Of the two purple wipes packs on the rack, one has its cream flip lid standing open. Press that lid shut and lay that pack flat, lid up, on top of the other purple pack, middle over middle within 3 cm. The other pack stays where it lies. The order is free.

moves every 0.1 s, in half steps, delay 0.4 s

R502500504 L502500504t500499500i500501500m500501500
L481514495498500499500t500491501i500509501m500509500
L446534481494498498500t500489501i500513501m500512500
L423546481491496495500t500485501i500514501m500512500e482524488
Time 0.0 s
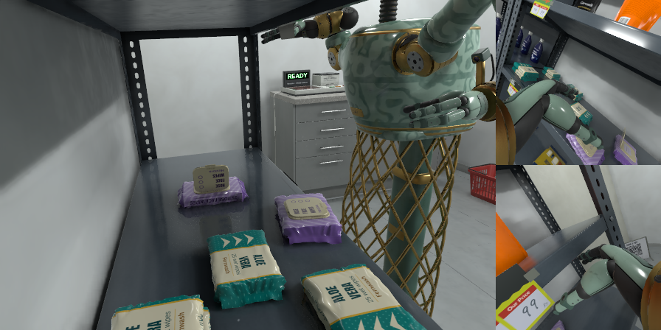C520 R520490473426528438436500577081t513490603i518589604m503590605e561450526 L567527380408521533535504594081t513510603i518411604m503411605e597472384

L415546487491494492500t500488500i500511500m500512500e479526488
L412542497489490491500t500495500i500502500m500502500
L410536506489488491500t501483499i500511500m500507500
L412530516490486490500t500497500i500501500m500501500
L411526523490484487500t501484498i500510499m500506499
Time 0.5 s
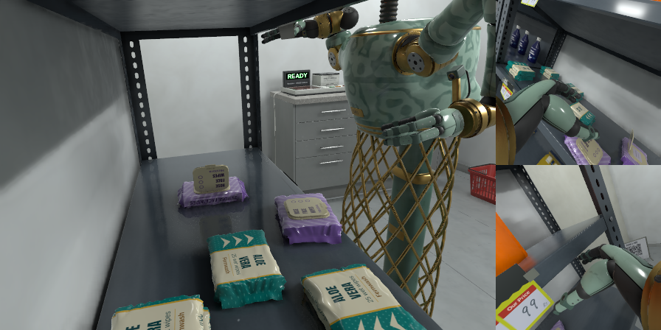C520 R520490473426528439436500577081t513490603i518589604m503590605e561450526 L551536376408526530533508594058t513496605i518427606m503424605e594477381

R503500503 L413518530490484487500t499505500i500498500m500502500e469550487
L417512532490482487500i500498500e425532506
L418512537489482486500e396516526
L416510545489482486500t500504500e391512542
L418504549491480485500e398506556
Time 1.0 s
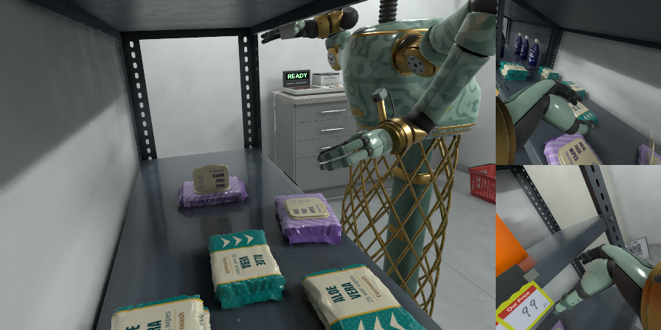C520 R520489473426528438436500577081t513490603i518589604m503590605e561450526 L526544379408537514521514597037t513483604i518435605m503430605e591488377

L423500550491480485500
L428496550490480487500
L432492548490480487500
L435490545493482486500
L437492542493482486500
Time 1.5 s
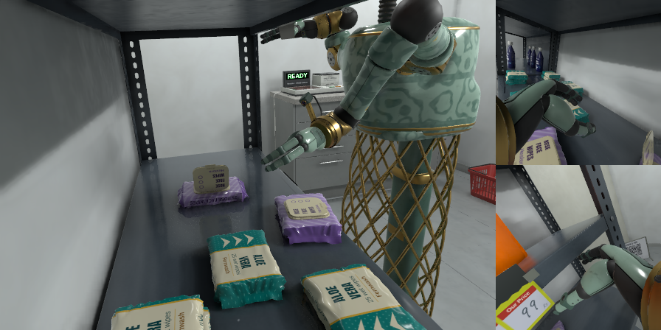C520 R519490473426528439436500577081t513490603i518589604m503590605e561450526 L503547390414550493505522597048t513491604i518431606m503430605e562491390

L443496538492484488500
L448500532493486489500
L458502523495488491500
L470504514495490493500
L484504507497494495500
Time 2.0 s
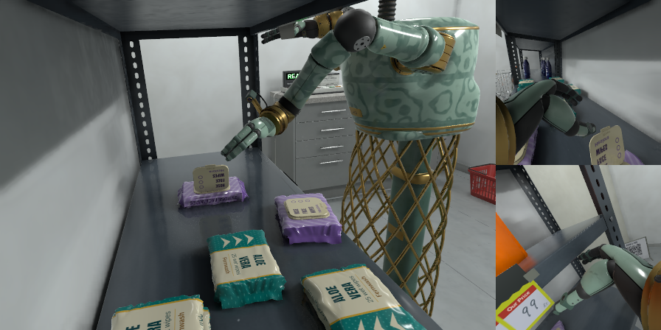C520 R520490473426528439436500577081t513490603i518589604m503590605e561449525 L484546401424559474491530595048t513491604i518431606m503430605e548494409

L496500502498498499500
hold
hold
L503500500
hold
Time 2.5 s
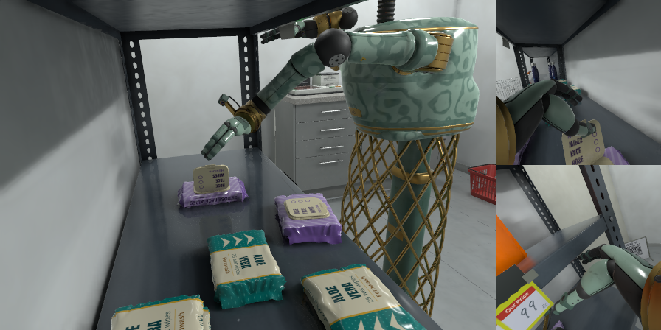C520 R519490474426528439436500577081t513490603i518589604m503590605e561449525 L477547405431563466485534593048t513491604i518431606m503430605e544499418

hold
hold
L504498501
L507498501
L507498501
hold
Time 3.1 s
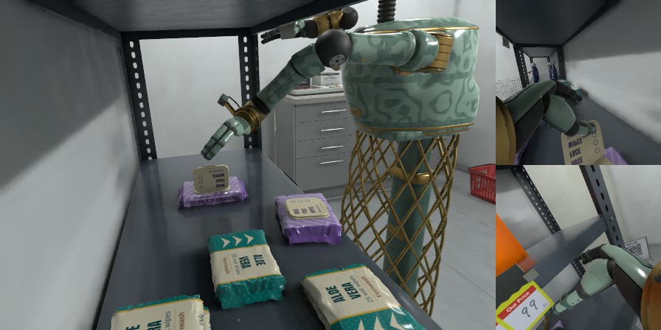C520 R519490473426528438436500577081t513490603i518589604m503590605e561449525 L476547405430563466485534593048t513491604i518431606m503430605e544499418

hold
L509520502t500495500i500504500m500504500
L510542503t500494500m500505500
L506544505500498500500i500505500m500505500
L504538508t500496500i500505500m500505500
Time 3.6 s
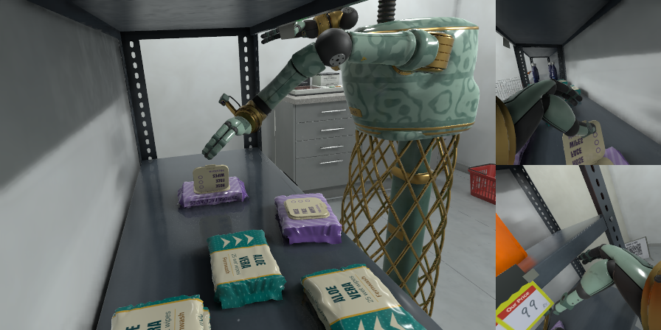C520 R520490473426528438436500577081t513490603i518589604m503590605e561449525 L477547405430563466485534593048t513491604i518431606m503430605e544499418

L502530517498500499500t500496500i500506500m500505500
L501522524496500499500t500496500i500506500m500505500
L500514531493500499500t500496500i500506500m500505500
L499510533490500500500t500496500i500506500m500505500
L499508523490500500500t500496500i500506500m500505500
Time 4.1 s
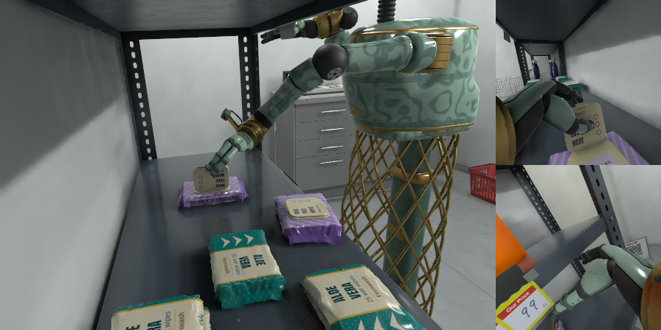C520 R519490473426528439436500577081t513490603i518589604m503590605e561449525 L478558407431563465485535592034t513484604i518438606m504437605e543507422

L501506514491502498500t500496500i500506500m500505500
L502504507494502498500t500496500i500507500m500505500
L503502503t500495500i500507500m500505500
Li500507500m500505500
Lt500495500i500507500m500505500
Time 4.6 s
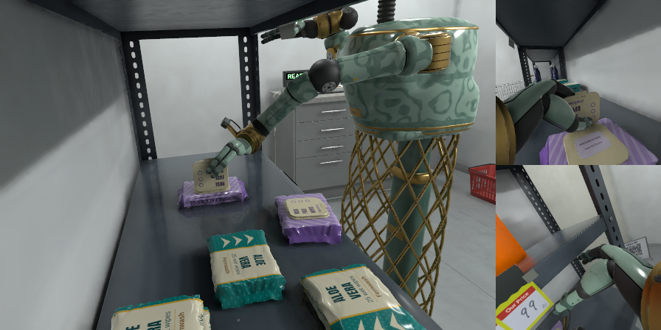C520 R520490474426528438436500577081t513490603i518589604m503590605e561449525 L477561413431561460485543589021t513479605i518446606m504445605e543514430

Lt500495500i500506499m500506500
Lt500495500m500506500
Lt500495500m500506500
Lt500495500
Lt500495498i500504499m500501499
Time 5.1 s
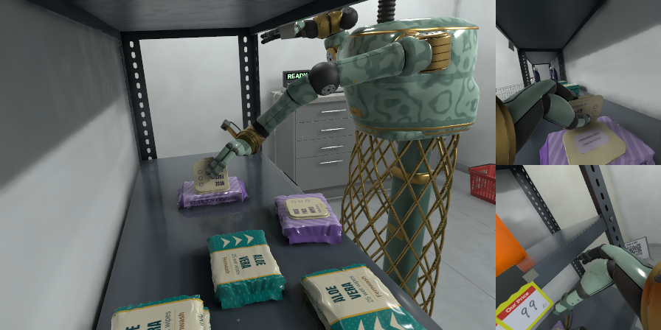C520 R520490474426528438436500577081t513490603i518589604m503590605e561449525 L476561414432561459486544589006t513473605i518456606m504452606e543515431

Lt501489496i499508497m500502498
Lt501485493i498512494m500504496
Li498511495
Lt501485494i500512495m500505498
hold
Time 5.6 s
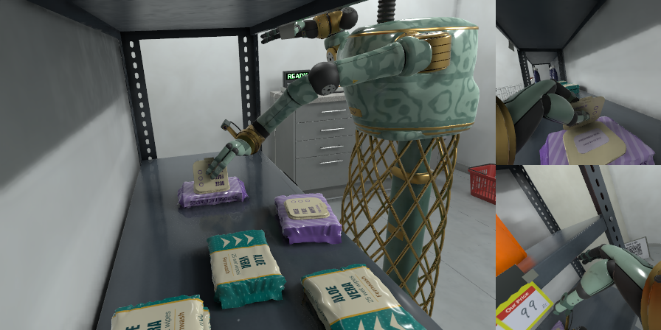C520 R520490474426528438436500577081t513490603i518589604m503590605e561449525 L476561414432561459486544589000t513469604i518458606m504457605e543515431

L507498498
Lm501504498
hold
L504500498
hold
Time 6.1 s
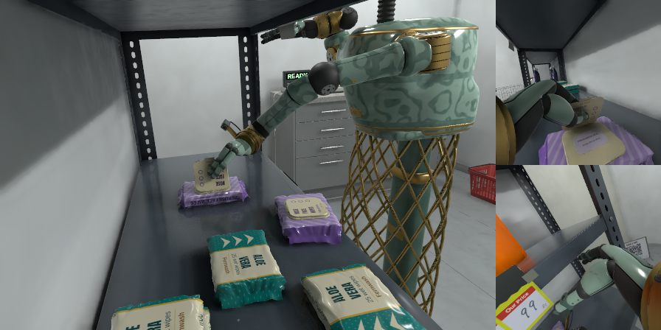C520 R520490474426528438436500577081t513490603i518589604m503590605e561449525 L477561414432560459486544589000t512469604i514459605m503458605e543515431

hold
L503486503
L502470510
L502458517497500500500
L501452524494500501500
L500452526490500500500t502484494i502513494m500502499
L496456520488500498500
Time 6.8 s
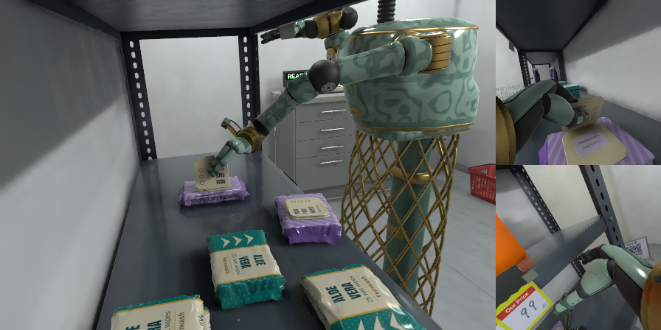C520 R519490474426528438436500577081t513490603i518589604m503590605e561449525 L476558415432561459486544589000t512469604i514459605m504458604e542512431

L493462505486504499500
L493466486486510499500i500511495
L494474467486516499500
L494482457487518500500
L500490469494512501500i496506497m500505497
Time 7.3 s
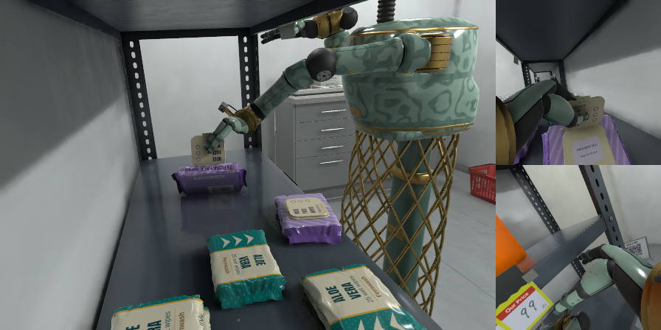C520 R520490474426528438436500577081t513490603i518589604m503590605e561449525 L475546420432557455487552585000t512469604i516459605m504458605e542507434

hold
hold
Lt504485495i497510496
L503498503
hold
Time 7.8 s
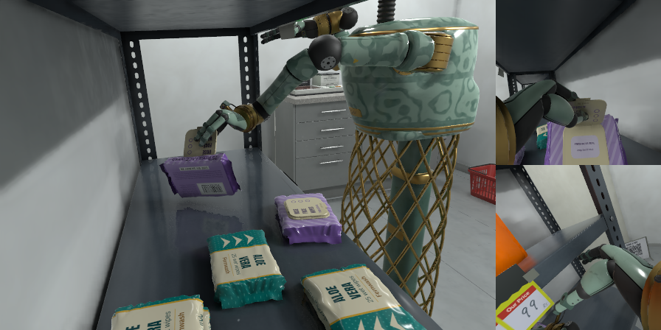C520 R520490473426528438436500577081t513490603i518589604m503590605e561449525 L473542412427554458497559581000t511468604i520459605m503456605e542501427

L503500500
L503500500
Lt504483493m501505498
L504498501
hold
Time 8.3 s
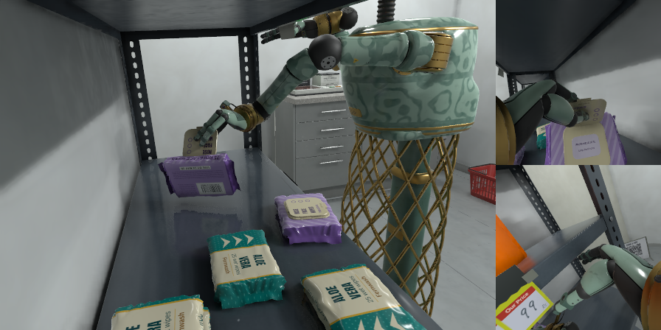C520 R519490474426528438436500577081t513490603i518589604m503590605e561449525 L472542413427554458497559581000t512469604i521461605m503457605e542501427

hold
L501498480497514500500
L499498460497530500500t505483493i495509495
L504498451500534500500
L512498450500534500500
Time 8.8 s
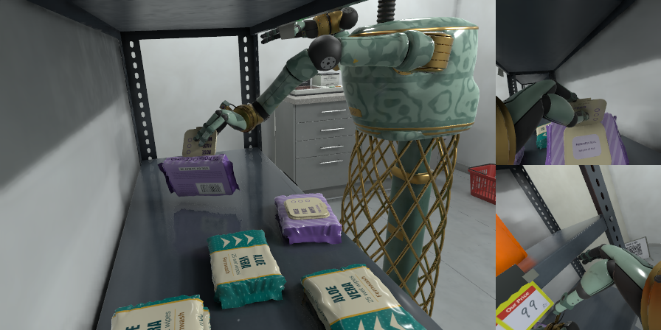C520 R519490474426528438436500577081t513490603i518589604m503590605e561449525 L472542413427554458497559581000t512469604i522461605m504457605e542501427

L521498455500534500500t505484494i494511495
L530498460500534500500
L539496468500534500500
L550492474500534500500
L561484480500534500500e551474438
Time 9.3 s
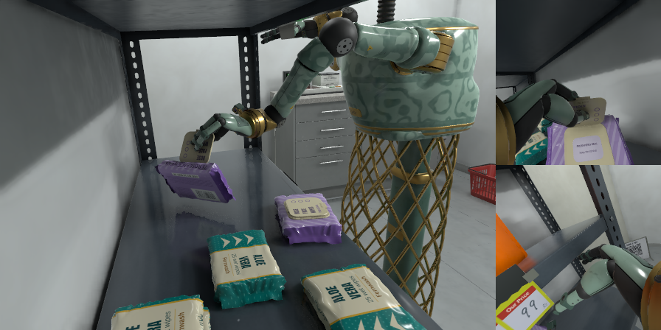C520 R520490473426528438436500577081t513490603i518589604m503590605e561449525 L473542401418554482522559577000t513468604i522460605m504457606e547493411

L568476483500534500500
L575470487500534500500
L581468489497534500500t506483494
L584470492497534500500
L584476492500534500500
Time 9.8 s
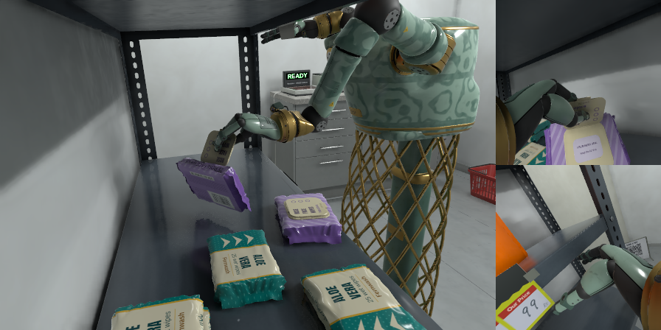C520 R520490473426528438436500577081t513490603i518589604m503590605e561449525 L486540395416554507544559568000t513469604i519460605m504458605e557486398

L582484492500534500500
L580492491499534502500
L577500488497534500500
L572504484497536500500
L565506481499536502500
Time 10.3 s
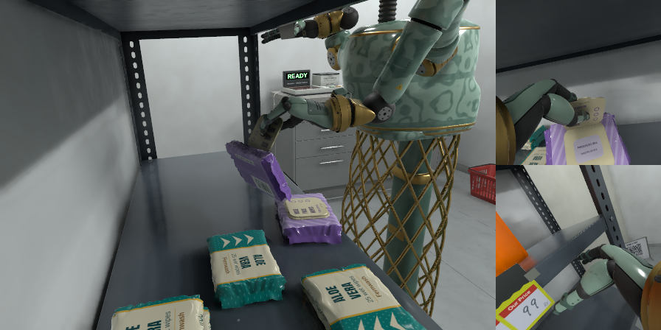C520 R520489473426528438436500577081t513490603i518589604m503590605e561449526 L511533392424554537565558549000t513469605i519460605m504458605e584477384

L558508480498532499500
L549506481498520499500
L541506485
L525518492
L508528496
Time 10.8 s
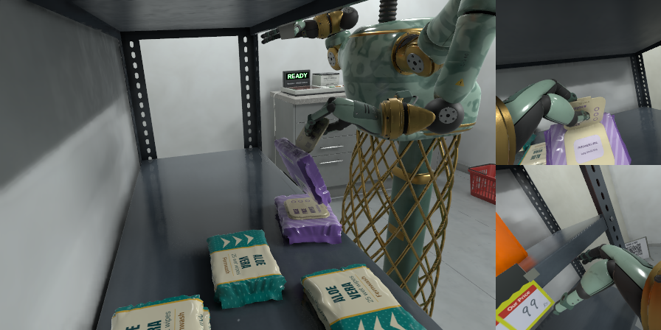C520 R520490473426528438436500577081t513490603i518589604m503590605e561450526 L530534388440554559577558525000t514469605i519460605m504458605e591478381

L486526499
L467520499
L459522500499500502500t506482493i497512494m500503499
L458528501
L462536502497500503500
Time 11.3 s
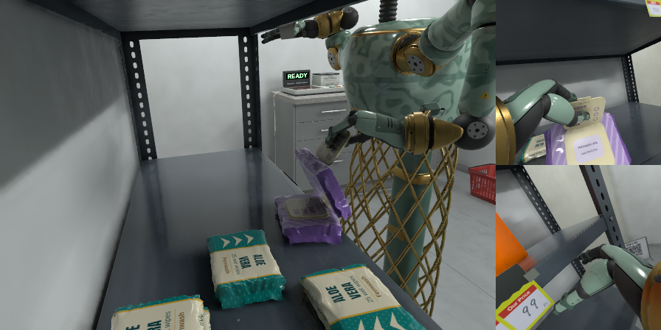C520 R520489473426528438436500577081t513490603i518589604m503590605e561450526 L535540385442554561578559523000t514469605i519460605m504458605e592483379

L467540502i499511495m500503498
L476540501499498504500
L486536501
L495520503499500502500t502483493i495515493
hold
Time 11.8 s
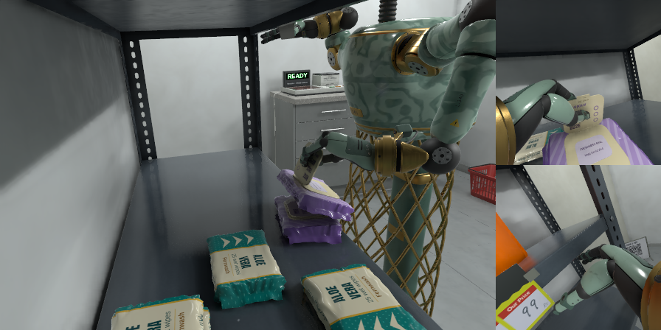C520 R520490473426528438436500577081t513490603i518589604m503590605e561450526 L523549385441554560577560522000t515469605i517459605m504459605e588495376

hold
Li498512494
hold
L502500501t503487495i500508496
Lt501496499i500503499m500501500
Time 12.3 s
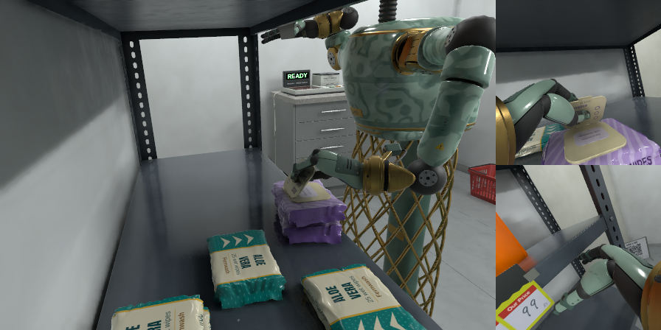C520 R520489473426528438436500577081t513490603i518589604m503590605e561449526 L521554385440553560576562522000t515469604i517460605m504457605e585500376

L505498504t500501500i499500500m500499500
L510492503t500503500i499499500m500498500
L515484504t500504500i499498500m500497500
L523470506t500504500i499496500m500495500
L528458510t499510500i499485500m500488500
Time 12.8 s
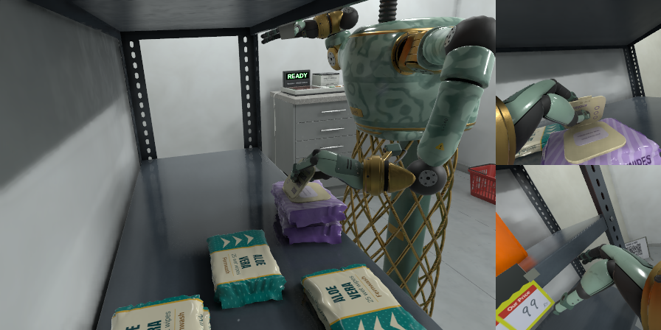C520 R520490473426528439436500577081t513490603i518589604m503590605e561450526 L521554385440553560576562522000t515469605i518458605m504457606e585500376

L524450509t499507500i500486500
L516450505t499503500i501490500
L509468505
hold
L502498501
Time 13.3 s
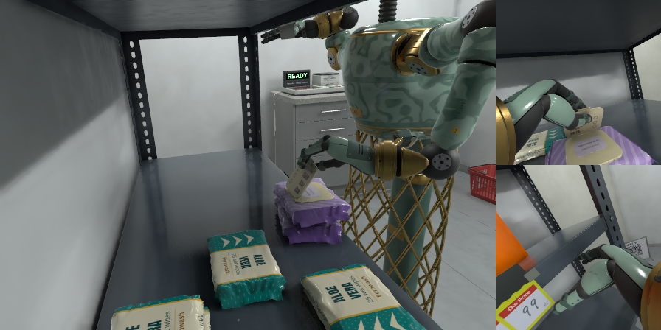C520 R520490473426528438436500577081t513490603i518589604m503590605e561449526 L526547385440553560576561522015t514477605i516450605m504449605e590494376

hold
Li500499500
Lt512495500i501489501m500496501
Lt533480493i502467497m499476504
Lt542464480i504448485m499450497
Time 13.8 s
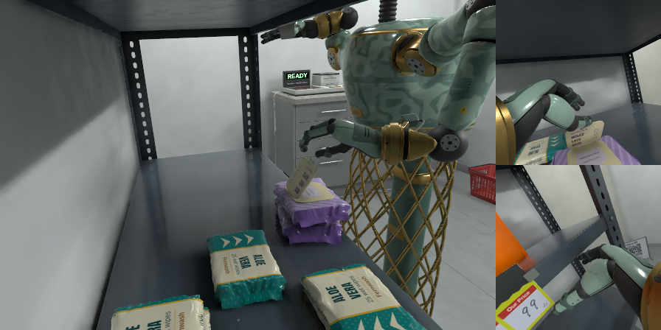C520 R519490473426528439436500577081t513490603i518589604m503590605e561450526 L527542385440553560576561522022t513478605i517444605m504443605e591488377

Lt532452467i504450478m500438483
Lt504449462i503467479m501455481
Lt492465473
Lt489482487i501494493m500491492
Lt492495498i500497497m500493493
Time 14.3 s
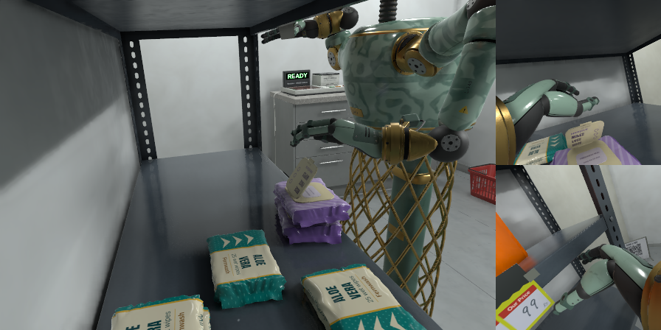C520 R520490473426528438436500577081t513490603i518589604m503590605e561450526 L527542385440553560576561522038t556448590i521396596m503399605e591488377

L499500504498498499500t496498500i500498498m500495495
L485508509497488495500e503500500
L470518514492478491500e503500500
L465522515492474488500e498504499
L463522514490472487500
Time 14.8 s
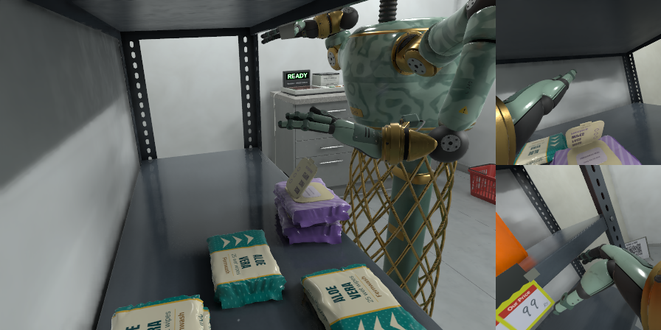C520 R520490473426528439436500577081t513490603i518589604m503590605e561450526 L527542385440553560576561522025t548413563i522380581m504372587e591488377

L465522515490472487500t501500500
L465522515491474485500
L463522514491474485500
L469524513492474488500t498499500
L495534512495484493500t497499500
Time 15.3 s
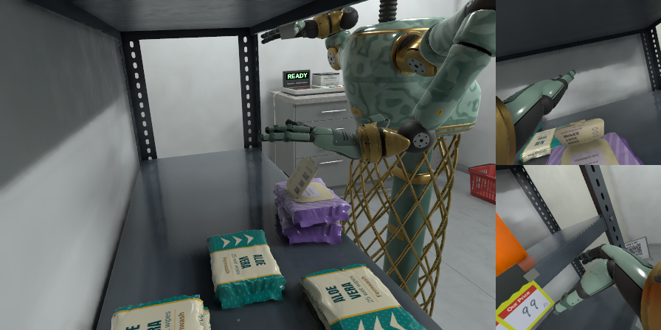C520 R520490473426528439436500577081t513490603i518589604m503590605e561449526 L517548388434564540575555536025t547413563i522380581m504371586e591489377

L521544509
L533550507
L535552505t501500500
L523552503
L510552503498500499500
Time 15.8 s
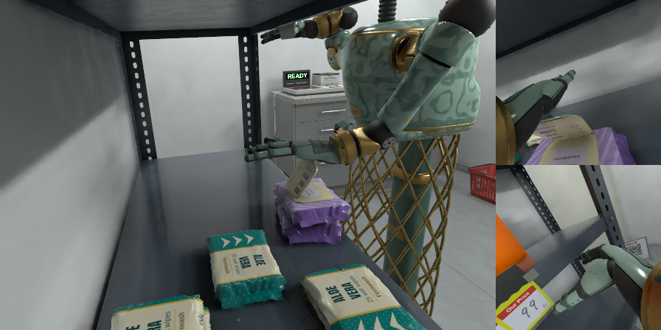C520 R519490473426528439436500577081t513490603i518589604m503590605e561449526 L512556390435572525573550546024t546413563i522380581m504371586e582490378

L502548504t501500500
L501542506
L502534504t501500500
L502528501t498499500
L500526503
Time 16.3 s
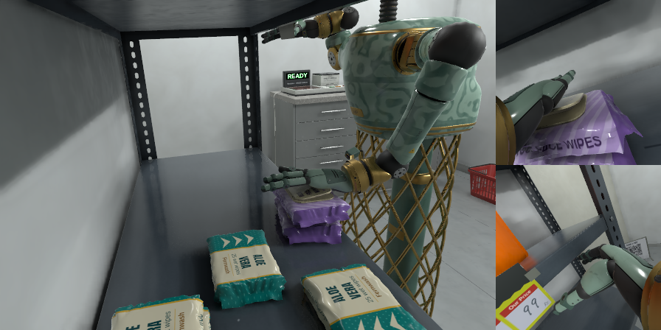C520 R520490473426528439436500577081t513490603i518589604m503590605e561449526 L517572391435572525573551546025t547413563i522380581m504371586e578504378

L497518503t499500500
L496498499
L496476499t501501500
L496458499t501500500
L502446501
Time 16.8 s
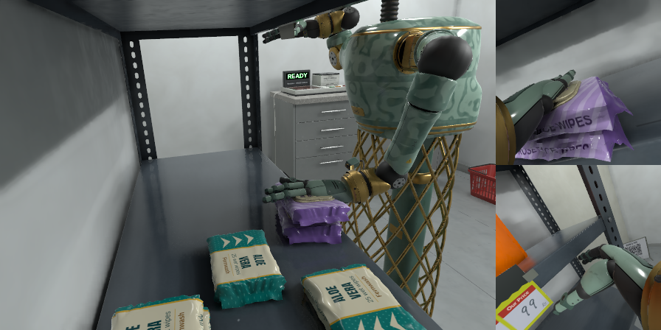C520 R521489474426528439436500577081t513490603i518589604m503590605e560449525 L518576391436573524574550545025t546412563i522380581m504371586e576506379

L508460506502500504500
hold
L503494505
hold
hold
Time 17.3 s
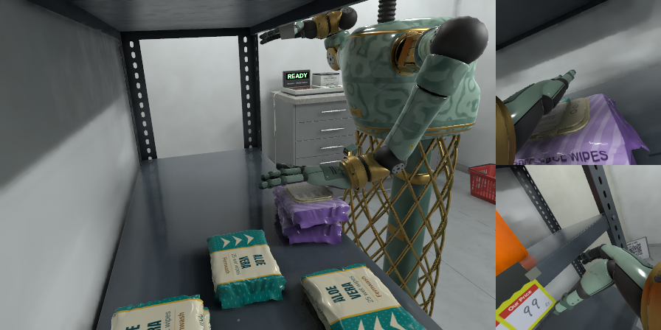C520 R519490473426528438436500577081t513490603i518589604m503590605e561449526 L517567390435572525574550546025t547413562i522380581m504371586e581499377

hold
hold
hold
hold
hold
